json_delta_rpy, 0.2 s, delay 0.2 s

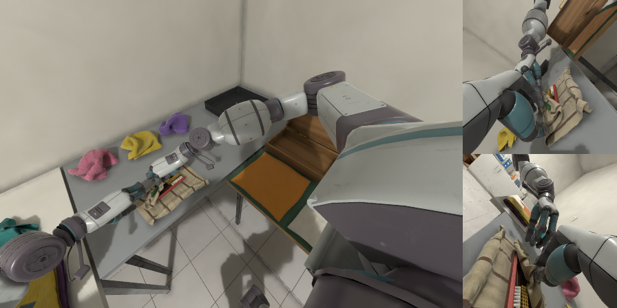R 635 -88 867, 39 38 -84, 4 90 43, 0, tips 21 47 154, 30 63 155, 6 59 154. L 608 15 868, 39 -37 -84, -7 90 -43, 35, tips 21 -30 154, 30 -86 155, 6 -86 154. Base. Head -45 48. Camera 186 -56 1408, 47 -47 -74, -71 -71 0

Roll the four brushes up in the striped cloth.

{"left": {"position": {"x": 9.0, "y": 11.9, "z": 6.9}, "rotation": {"roll": 1.1, "pitch": 2.9, "yaw": -2.3}}}
